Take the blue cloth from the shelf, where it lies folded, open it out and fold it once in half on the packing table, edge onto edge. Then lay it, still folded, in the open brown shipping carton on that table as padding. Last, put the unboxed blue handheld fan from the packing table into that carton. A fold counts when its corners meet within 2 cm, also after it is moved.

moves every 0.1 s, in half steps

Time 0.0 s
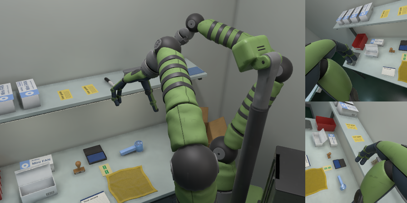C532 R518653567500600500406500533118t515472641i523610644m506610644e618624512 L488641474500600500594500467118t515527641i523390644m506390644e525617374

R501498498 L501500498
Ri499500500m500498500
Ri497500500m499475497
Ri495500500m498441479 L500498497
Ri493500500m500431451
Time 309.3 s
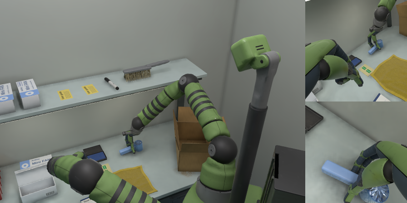C532 R471812614506599487457514589045t515508646i523568644m506568644e548685592 L426763517526594524500525403000t516459645i514446647m507467580e454667414

Ri500496500m500495500
Ri500496500m500495500
Ri500496500m500495500
Ri500496500m500495500
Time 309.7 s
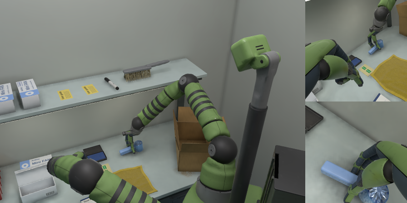C532 R471812614506599487457514589040t515507646i523563644m506563644e548685592 L426763517526594524500525403000t516459645i514446647m507467580e454667414

Ri500496500m501500500
Ri500495500
Rt500503500i500499499m500498499
Rt500511502i499495498m500495499
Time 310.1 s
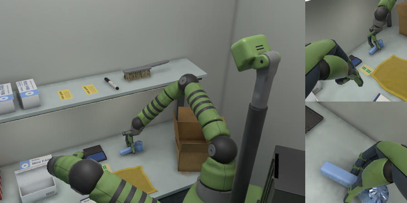C532 R471812614506599487457514589039t515507646i523560644m506562644e548685592 L426763517526594524500525403000t516459645i514446647m507467580e454667414

Rt500520502i498490496m499492498
Rt500522501i498487495m500493497
Rt501519500i498486495m500491496
Rt501515500i498484495m500489496
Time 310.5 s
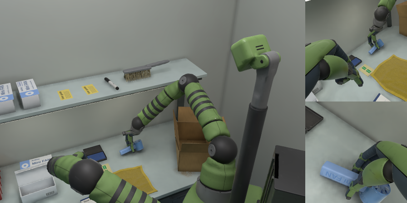C532 R471812614506599487457514589025t515518647i523559643m506559643e548684592 L426763517526594524500525403000t516459645i514446647m507467580e454667414

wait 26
Ri498486494m499491496
hold
hold
hold
hold
hold
hold
hold
hold
hold
hold
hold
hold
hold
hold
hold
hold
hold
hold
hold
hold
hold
Rt500514500i499487495m500491497
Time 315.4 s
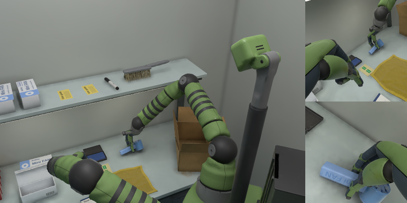C532 R471812614506599487456514589023t515519648i522557644m506557644e548684592 L426763517526594524500525403000t516459645i514446647m507467580e454667414

hold
hold
hold
hold
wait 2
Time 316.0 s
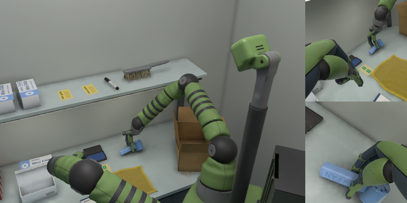C532 R471812614506599487457514589023t515519648i524557644m506557645e548684592 L426763517526594524500525403000t516459645i514446647m507467580e454667414

R505482486
R509458474500500497500e510470493
R513430460
R517410450501498496500
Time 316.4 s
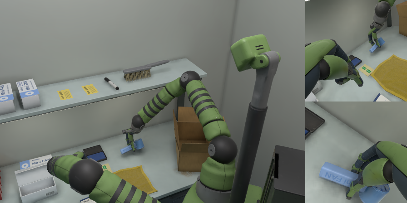C532 R472805610507599487457515589023t514519648i524557644m506557645e549680591 L426763517526594524500524403000t516459645i514446647m507467580e454667414

R524396448501496496500
R528390449501494496500
R539386451500488497500
R549386454500484497500
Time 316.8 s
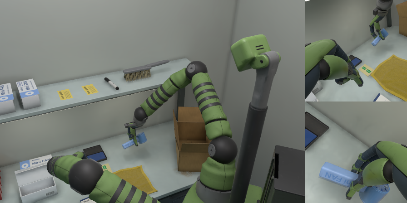C532 R478786602509599488453515587023t514519648i524557644m506557645e555663584 L426763517527593524500525403000t516459645i514446647m507467580e454667414

R560384460500480497500t502513500m500491495
R566382462500476497500e575398429
R570380463500474497500
R572380464498472499500
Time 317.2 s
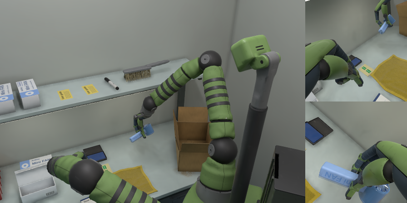C532 R489767596512599490441515580024t515518647i524557644m507557645e567645572 L426763517527593524500524403000t516459645i514446647m507467580e454667414

R572380464498472499500
R571384465498472499500
R567398470500474497500
R561414475500476497500
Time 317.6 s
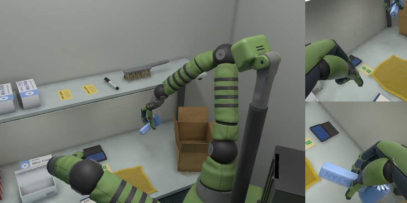C532 R501748591515599492430516569024t515518647i524557644m507557645e579629552 L426763517527593524500525403000t516459645i514446647m507467580e454667414

R557426480500478497500
R558438486498478499500
R560450490498476499500
R563458492500476500500
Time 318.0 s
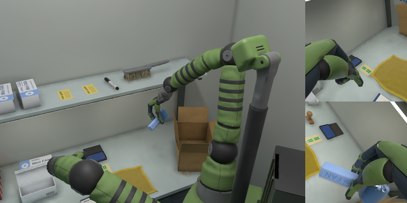C532 R511738588517598493421517559024t515518647i524557644m507557645e583621535 L426763517527593524500525403000t516459645i514446647m507467580e454667414

R565462493501474498500
R575470496501470498500t502514500
R584478501500466497500
R598486506500462497500
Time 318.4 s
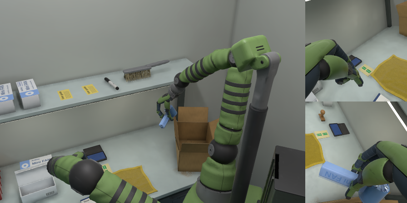C532 R524734589519598497412518545024t516518647i524557644m507557645e588618525 L426763517527593524500525403000t516459645i514446647m507467580e454667414

R608490508500456497500
R618492508501452498500
R623492509501450498500
R624496510500452497500
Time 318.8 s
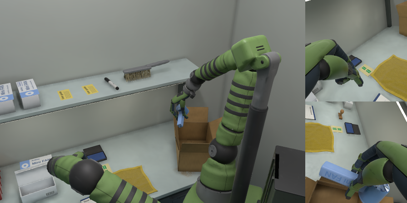C532 R544733591519598502404519519024t516518647i524557644m507557645e596619521 L426763517526594524500525403000t516459645i514446647m507467580e454667414

R623502512501452496500
R615522516499456494500
R600550520496462492500
R576578522492474491500
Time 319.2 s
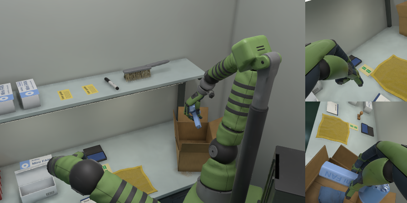C532 R563738594521598506402521495024t516518647i524557644m507557645e599620523 L426763516526594524500525403000t516459645i514446647m507467580e454667414

R548596523490486490500
R526606522490494490500
R516610522490500490500
R512608521492502491500
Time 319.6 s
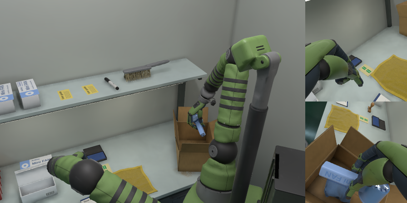C532 R568756598526596500404526489024t516518647i524557644m507557645e590624541 L426763517526594524500525403000t516459645i514446647m507467580e454667414

R511606518493502492500
R511600516496502495500
R510592513497500498500
R508584509500500500500e478550573
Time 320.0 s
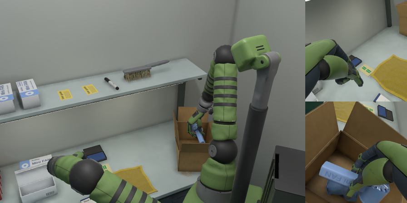C532 R570774601529596497405529489024t516518647i524557644m507557645e580632557 L426763517526594524500525403000t516459645i514446647m507467580e454667414

R508578506502500501500
R509572504502502504500
R508566503504500505500
R508564503504500505500
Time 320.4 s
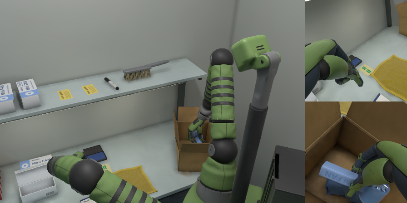C532 R571787603527596498404527490024t516518647i524557644m507557645e579640568 L426763517526594524500525403000t516459645i514446647m507467580e454667414

R506564502505500506500
R506564502
R506564502504500505500
R506562502505500504500
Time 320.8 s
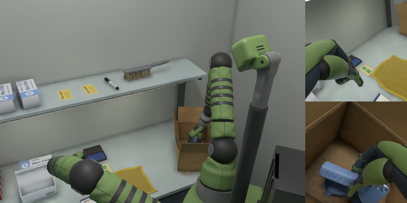C532 R571799604525597500404525490024t516518647i524557644m507557645e580648576 L426763517526594524500525403000t516459645i514446647m507467580e454667414

R506556502505500504500
R506542502
R503522500502500504500
hold
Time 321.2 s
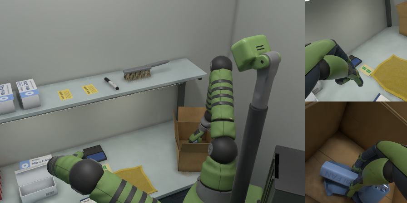C532 R572806604523597501403523491024t516518647i524557644m507557645e583655581 L426763517526594524500525403000t516459645i514446647m507467580e454667414

hold
R501498498
Rt502513500i497488495m499491495
hold
hold
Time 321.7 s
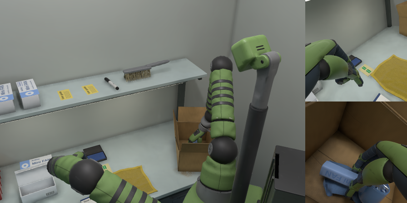C532 R572806604523597501403523491024t516518647i523558644m506557644e583655582 L426763517526594524500525403000t516459645i514446647m507467580e454667414

hold
hold
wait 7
Rt500513500
hold
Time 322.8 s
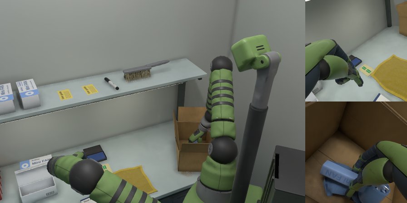C532 R572806604523597501403523491024t516518647i522558644m506557644e583655582 L426763517526594524500525403000t516459645i514446647m507467580e454667414

hold
hold
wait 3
Rt499513501
hold
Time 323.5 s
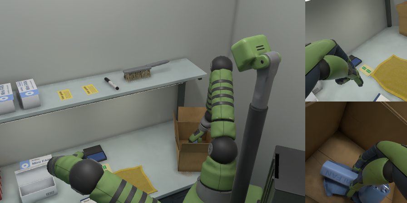C532 R572806604523597501403523491024t515518647i522558644m506557644e583655582 L426763517526594524500525403000t516459645i514446647m507467580e454667414

hold
hold
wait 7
Rt500513500i499489496
hold
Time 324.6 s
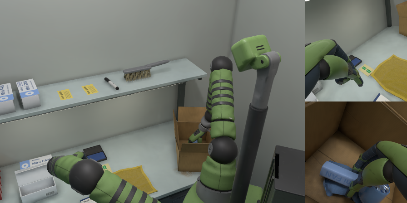C532 R572806604523597501403523491023t515519648i523557644m506557644e583655582 L426763517526594524500525403000t516459645i514446647m507467580e454667414

hold
R502500497
R502504497
R501508498
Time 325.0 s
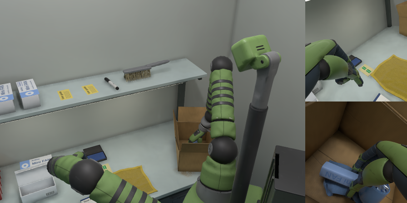C532 R572806604523597501403523491023t515518648i523557644m506557644e583656582 L426763517526594524500525403000t516459645i514446647m507467580e454667414

R501512498
R500512497t501520500i498484494m500489496
R500512497
R500512497
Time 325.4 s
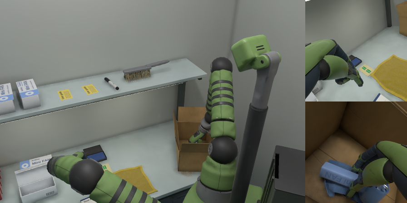C532 R572809604523597501403523491022t515519648i524557645m507557645e584658583 L426763517526594524500525403000t516459645i514446647m507467580e454667414

R501512498
R501496498
hold
hold
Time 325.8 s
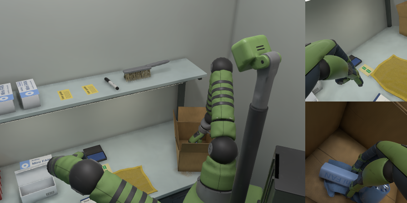C532 R572809604522597502403523491022t515518648i524556645m507556645e584658583 L426763517526594524500525403000t516459645i514446647m507467580e454667414

hold
hold
hold
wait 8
Rt501520499
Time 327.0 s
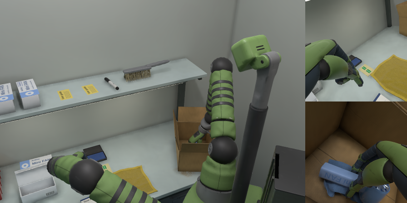C532 R572809604523597502403523491022t515519648i524556645m507556645e584658583 L426763517526594524500525403000t516459645i514446647m507467580e454667414

Rt501513500i498492496m499496497
Rt500499500i500507499m499509499
Rt500490499i501514499m500517500
Rt500487498i500517499m500515499
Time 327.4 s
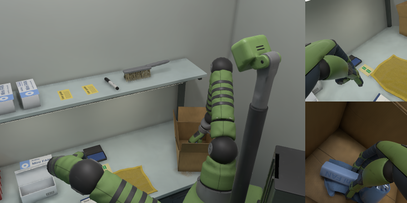C532 R572809604523597502403523491038t515514647i524566644m506568645e584658583 L426763517526594524500525403000t516459645i514446647m507467580e454667414

Rt500488498i499514500m500511499
Rt500495499i499506500m500504499
Rt500499500m500501500
Rt500501500i500499500
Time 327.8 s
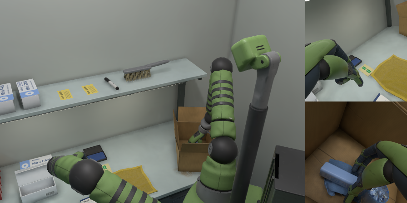C532 R572809604523597501403523491054t515506646i523575644m506575644e584658583 L426763517526594524500525403000t516459645i514446647m507467580e454667414

Ri500499500
hold
Rt500501500
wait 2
R501496498
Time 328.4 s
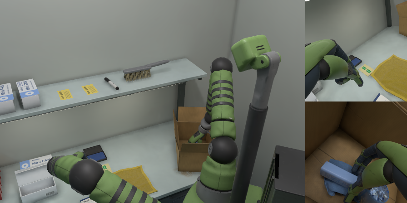C532 R572809604523597501403523491052t515507646i523575644m506574644e584658583 L426763517526594524500525403000t516459645i514446647m507467580e454667414

R500478497500500497500
R498456496496500495500
R494434495496500492500
R495422494494500491500
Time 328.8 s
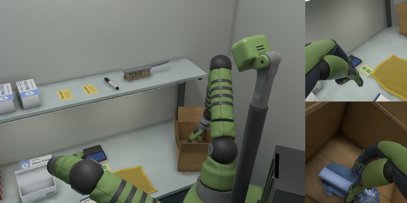C532 R571802604526597500404525490052t515507646i523575644m506574644e581653580 L426763517526594524500525403000t516459645i514446647m507467580e454667414

R494414495494500491500
R494410495493500492500
R493404492495500494500
R493398490496500495500
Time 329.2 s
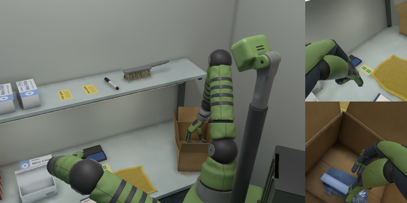C532 R570786603530595497405529489052t515507646i523575644m506574644e578642570 L426763517526594524500524403000t516459645i514446647m507467580e454667414

R490390483
R487384478501502498500
R482380471504504501500
R477378468509506502500
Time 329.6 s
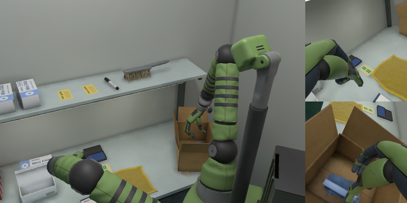C532 R568767600530595498405530491052t515507646i523575644m506574644e582630555 L426763517527594524500524403000t516459645i514446647m507467580e454667414

R473378462510508503500
R471378461513508502500
R471380461513508502500
R473388462512508504500
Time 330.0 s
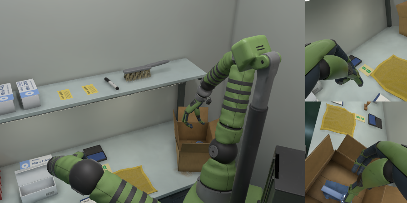C532 R563746594529596504404529498052t515507646i523575644m506574644e594621533 L426763517527594524500525403000t516459645i514446647m507467580e454667414

R480408470509508502500
R485432476506506502500
R492460487
hold
